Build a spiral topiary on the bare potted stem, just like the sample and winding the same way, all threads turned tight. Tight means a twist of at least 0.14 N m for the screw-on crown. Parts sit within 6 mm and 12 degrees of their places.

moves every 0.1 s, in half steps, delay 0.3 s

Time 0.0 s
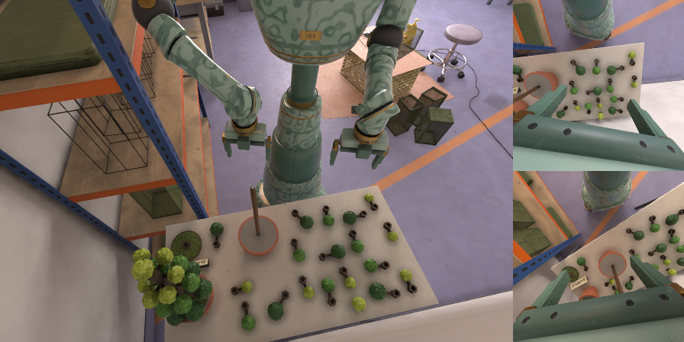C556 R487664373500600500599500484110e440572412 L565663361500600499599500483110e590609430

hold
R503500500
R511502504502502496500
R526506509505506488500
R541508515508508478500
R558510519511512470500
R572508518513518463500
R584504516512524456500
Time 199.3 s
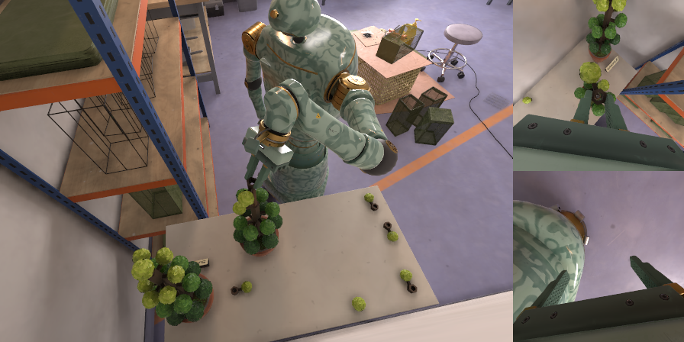C556 R502849537500600500436500577110e489723544 L492641335463588470436500577024e571636347

L500548500
L500570500
L502584499
L503570500
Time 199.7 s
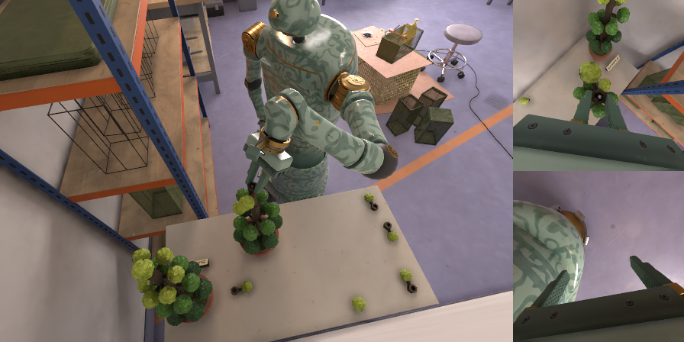C556 R502849537500600500436500577110e489723544 L492647335463588470436500577024e572639346

L503546500
L500528500
L500516500
L501508502
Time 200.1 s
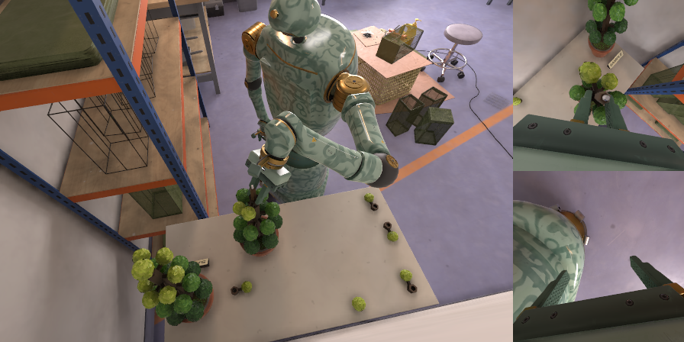C556 R502849537500600500436500577110e489723544 L492663335463588470436500577024e576649345

hold
hold
L502500499502500499511
hold
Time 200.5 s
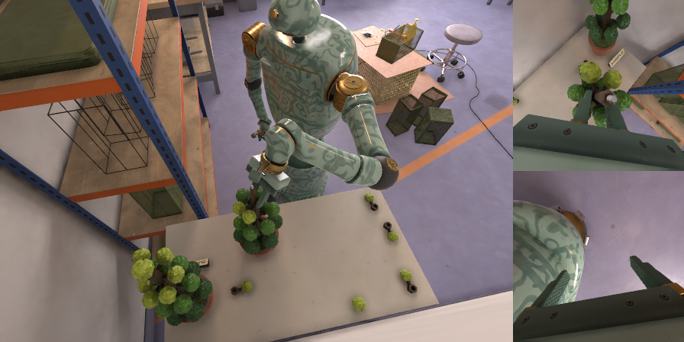C556 R502849537500600500436500577110e489723544 L492667335463588470436500577024e577651345

hold
hold
L503494503
L509470508
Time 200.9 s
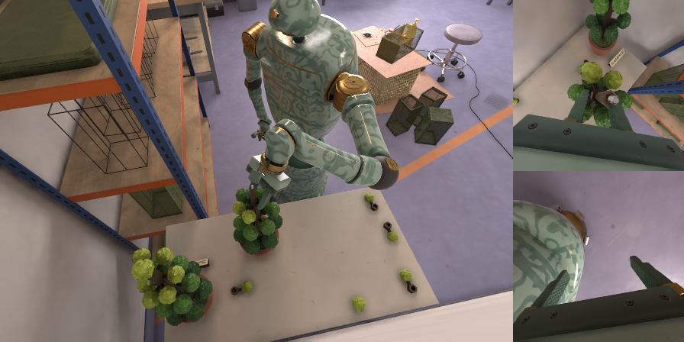C556 R502849537500600500436500577110e489723544 L492667335464588470436500577035e577651345

L519448513500498500500
L538452505500492500500
L558476491500484500500
L575510474498474501500
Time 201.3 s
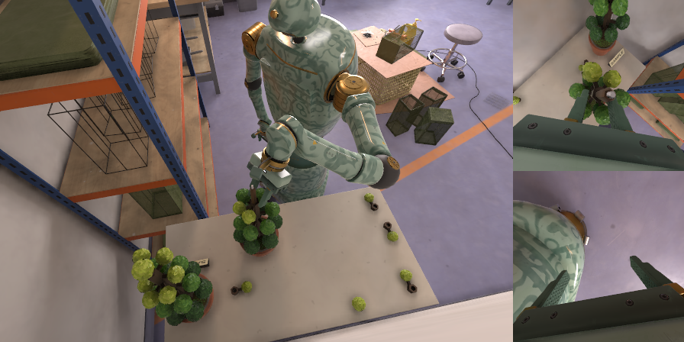C556 R502849537500600500436500577110e489723544 L494661336464588470436500577035e578647345

L586536462497468503500
L593548458496466501500
L594548460494464502500
L594548460493464504500
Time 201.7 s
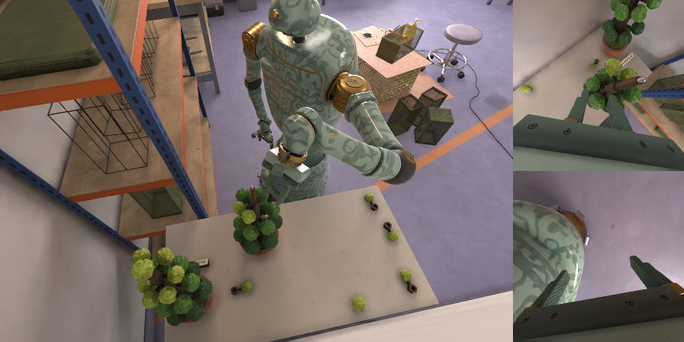C556 R502849537500600500436500577110e489723544 L509662331468587463423500564035e591647347

L593546461493466504500
L595548464494466502500
L597548466493466501500
L597548466493466501500
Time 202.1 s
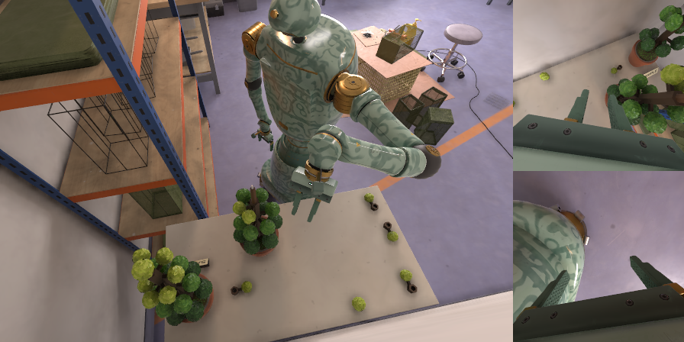C556 R502849537500600500436500577110e489723544 L527672323476585453411500545035e606649352

L596548469493464501500
L598550470493464501500
L596550471492466499500
L596550471492466499500e532488535
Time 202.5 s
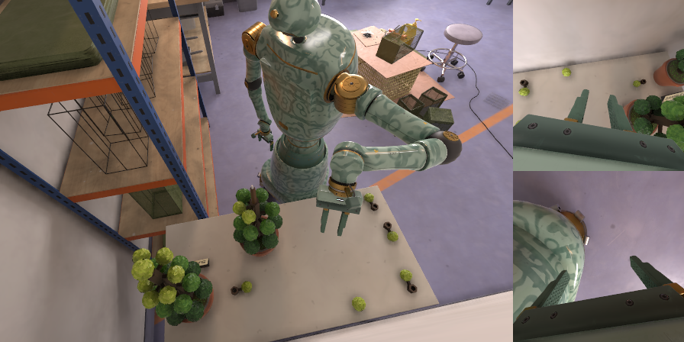C556 R502849537500600500436500577110e489723544 L550684314490582443401500517035e625647364

L596552474492466499500e526494531
L597554476493466498500e522494526
L596554477493466498500e513494518
L594556478493464498500e510496512
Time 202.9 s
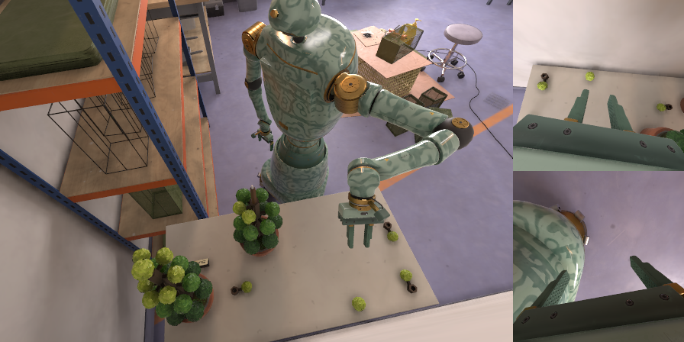C556 R502849537500600500436500577110e489723544 L571695308506578438400500491035e633644372

L594558481493464498500
L592560482493466498500
L591562484493466495500
L588566483493466495500
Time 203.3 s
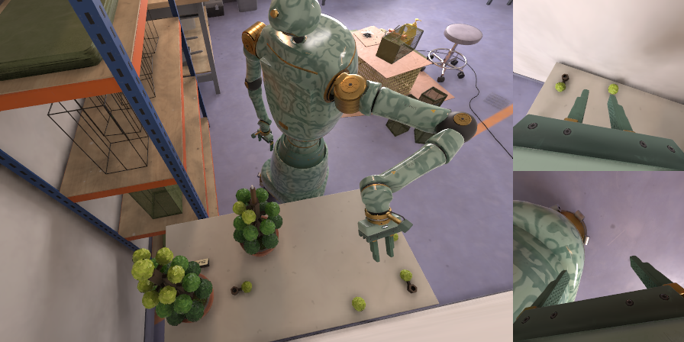C556 R502849537500600500436500577110e489723543 L589706303521575438405500468035e636643375

L584570485493466495500
L577572482495474497500
L564570483496484495500
L546562483497492497500
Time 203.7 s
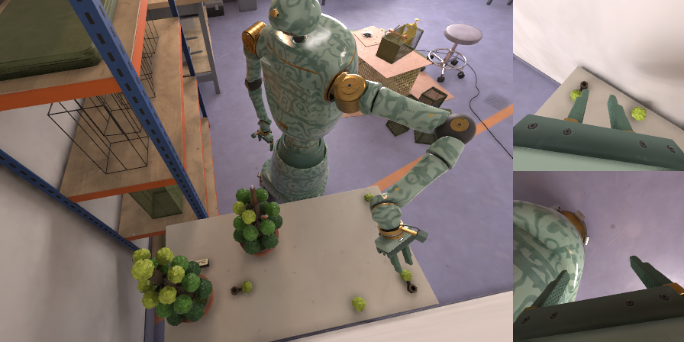C556 R502849537500600500436500577110e490723543 L611723298541571442418500442035e633644372

L527548485499498498500
L512526493499500498500
L503508497
hold
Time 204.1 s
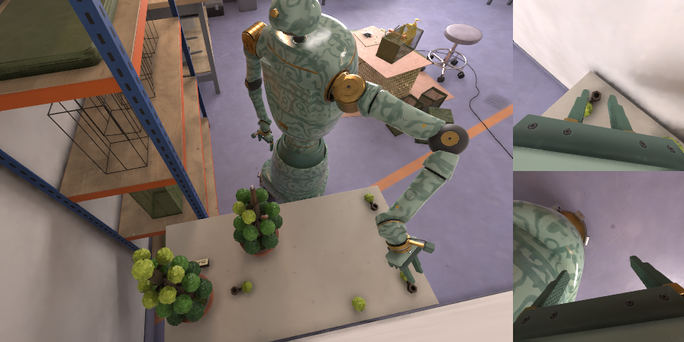C556 R502849537500600500436500577110e489723543 L622736294547568444423501436035e629648367

hold
L508522485
L517546473500498503500
L518558472
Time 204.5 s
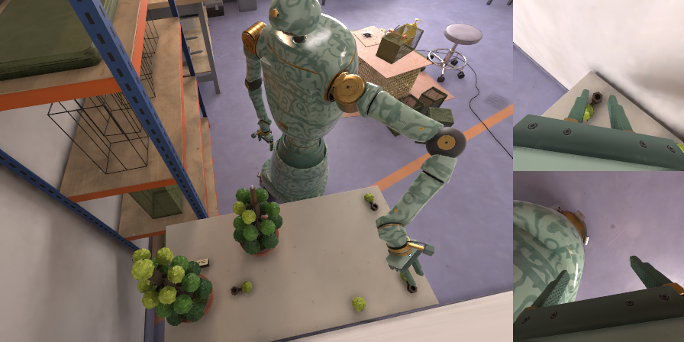C556 R502849537500600500436500577110e489723543 L623737294547568444423501436035e628649366

L513556478
L508544488
L503530495
L502516499
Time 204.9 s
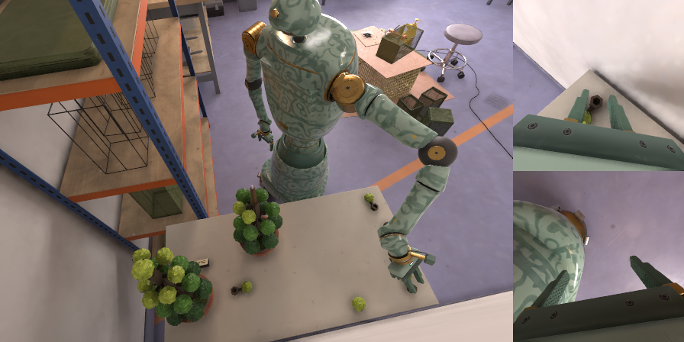C556 R502849537500600500436500577110e490723543 L626748288547568444424500436035e621655361

hold
hold
hold
L500498500500500500483
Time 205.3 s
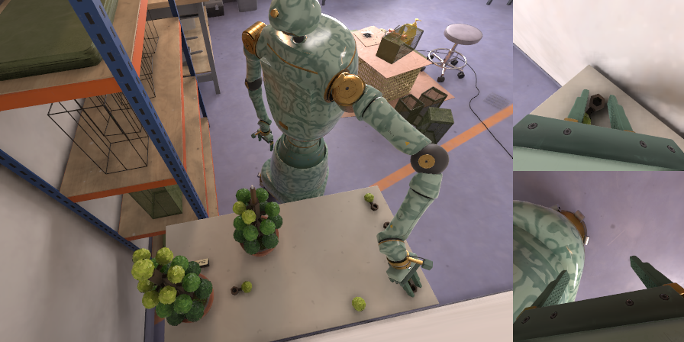C556 R502849537500600500436500577110e489723543 L626753287547568444423500436035e619658360

hold
hold
hold
L501482502500500500492
L501452502
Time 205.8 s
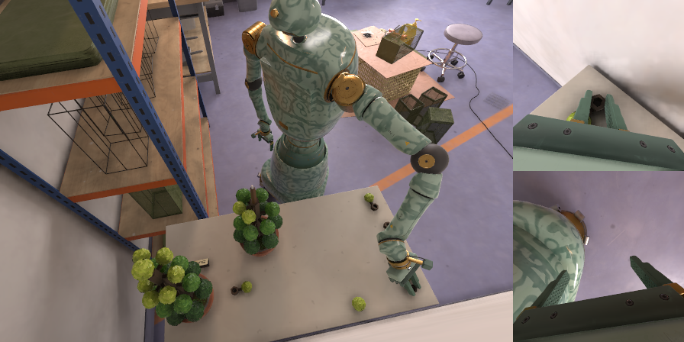C556 R502849537500600500436500577110e489723543 L626753287547568444423500436024e619658360

L496438501500508500500
L492444499500522500500
L484456500500532500500e541472533
L474466503500538500500
